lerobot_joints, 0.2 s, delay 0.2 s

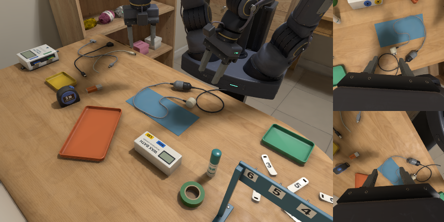R joints -14 13 -7 95 -19 75 -33, 429 -237 195, 0 0 -100, -71 71 0, 63. L joints -27 21 5 104 -18 51 12, 427 24 159, 18 -20 -96, -47 -88 10, 60. Torso joints 373. Camera 1033 230 558, -64 -38 -67, -53 85 2
{"right_j1.pos": -13.7, "right_j2.pos": 12.8, "right_j3.pos": -7.4, "right_j4.pos": 95.5, "right_j5.pos": -19.2, "right_j6.pos": 75.0, "right_j7.pos": -33.1, "right_grip.pos": 57, "left_j1.pos": -26.6, "left_j2.pos": 21.4, "left_j3.pos": 4.6, "left_j4.pos": 104.3, "left_j5.pos": -18.1, "left_j6.pos": 51.0, "left_j7.pos": 12.4, "left_grip.pos": 55, "t1.pos": 373.2}

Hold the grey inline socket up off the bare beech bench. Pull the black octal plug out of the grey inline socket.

{"right_j1.pos": -15.3, "right_j2.pos": 12.5, "right_j3.pos": -3.8, "right_j4.pos": 102.6, "right_j5.pos": -20.4, "right_j6.pos": 70.4, "right_j7.pos": -42.7, "right_grip.pos": 57, "left_j1.pos": -24.3, "left_j2.pos": 18.2, "left_j3.pos": 8.1, "left_j4.pos": 114.6, "left_j5.pos": -17.2, "left_j6.pos": 39.4, "left_j7.pos": 3.3, "left_grip.pos": 55, "t1.pos": 373.3}
